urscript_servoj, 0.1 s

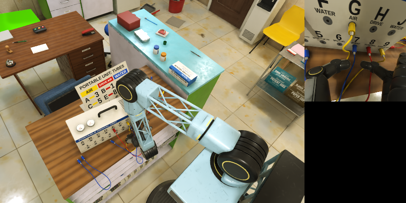R joints -8 86 4 118 25 -76 87, 608 2 45, 75 -27 -61, -22 -96 16, 25, tips 0 -24 158, 30 122 159, 0 23 160, -30 120 161. Torso joints 902. Base. Camera 146 449 1303, 36 -47 -80, -70 -71 9
servoj([-0.1361, 1.5082, 0.0616, 2.0613, 0.4328, -1.3265, 1.5202])
rq_move(214)
set_thumb([0.000, -0.024, 0.158])
set_index([0.030, 0.122, 0.159])
set_middle([0.000, 0.023, 0.160])
set_ring([-0.030, 0.120, 0.161])
set_torso([0.902])
set_base([0.000, 0.000, 0.0000])

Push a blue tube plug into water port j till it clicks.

servoj([-0.1421, 1.4576, 0.0796, 2.1561, 0.4502, -1.3738, 1.5298])
rq_move(213)
set_thumb([0.000, -0.026, 0.158])
set_index([0.030, 0.125, 0.157])
set_middle([0.000, 0.024, 0.160])
set_ring([-0.030, 0.125, 0.157])
set_base([0.000, 0.000, 0.0002])
